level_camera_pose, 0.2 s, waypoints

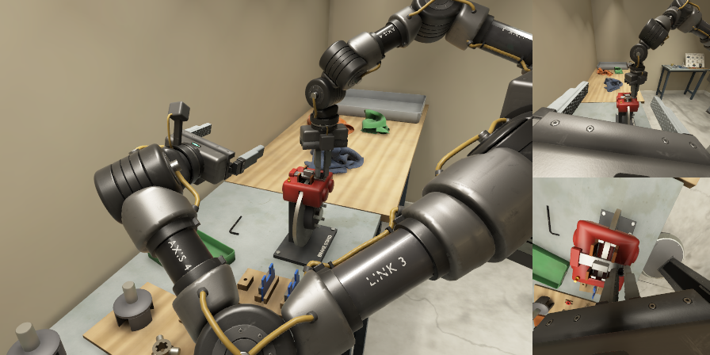R 133 440 872, 0 100 0, 100 0 9, 11. L -73 263 657, 49 7 87, 85 20 -49, 110. Base. Camera 687, -1 46 89, 100 3 0
R533610468500600500600500509011 L482566414549507587585520451110 B500500500

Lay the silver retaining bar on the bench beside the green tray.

R533610468500600500588500548000
